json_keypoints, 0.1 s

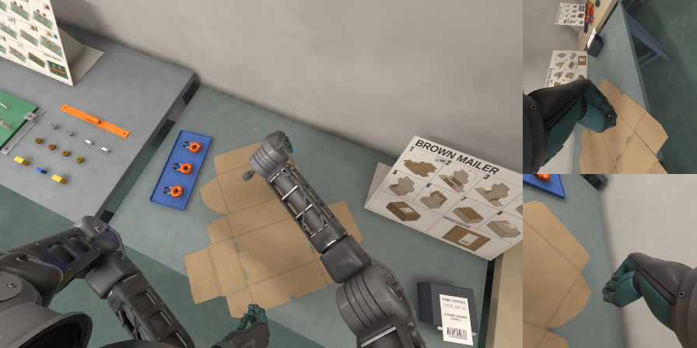R 561 116 917, 21 -41 -89, 77 62 -10, 0, tips 14 39 124, 22 48 125, 4 49 125, -12 51 122. L 105 7 916, 35 31 -88, -51 86 10, 0, tips 15 -41 124, 21 -51 125, 4 -50 125, -12 -51 122. Base. Head 26 69. Camera 211 25 1659, 33 16 -93, 44 -90 0
{"right": {"points": [535.5, 165.4, 1023.3, 553.4, 110.1, 917.8, 568.8, 122.6, 915.8], "thumb": [14.0, 38.9, 124.3], "index": [21.6, 48.1, 124.8], "middle": [4.3, 49.4, 124.7], "ring": [-12.3, 50.9, 121.8]}, "left": {"points": [62.5, -29.9, 1022.2, 99.8, 15.9, 917.2, 109.9, -1.2, 915.2], "thumb": [14.7, -40.8, 123.8], "index": [21.4, -50.8, 125.4], "middle": [4.3, -49.7, 124.9], "ring": [-12.3, -51.1, 121.7]}, "base": [0.0, 0.0, 0.000], "head": [0.452, 1.199]}

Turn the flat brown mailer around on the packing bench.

{"right": {"points": [534.5, 164.9, 1022.5, 552.4, 109.2, 917.2, 567.8, 121.7, 915.2], "thumb": [14.4, 42.9, 123.2], "index": [21.7, 49.2, 124.8], "middle": [4.3, 49.2, 124.6], "ring": [-12.3, 51.4, 121.8]}, "left": {"points": [61.8, -30.7, 1022.2, 98.8, 15.0, 917.1, 108.9, -2.1, 915.1], "thumb": [15.0, -44.1, 122.7], "index": [20.9, -48.3, 124.9], "middle": [4.3, -49.0, 124.5], "ring": [-12.3, -51.5, 121.7]}, "base": [-2.0, 36.1, -0.113]}
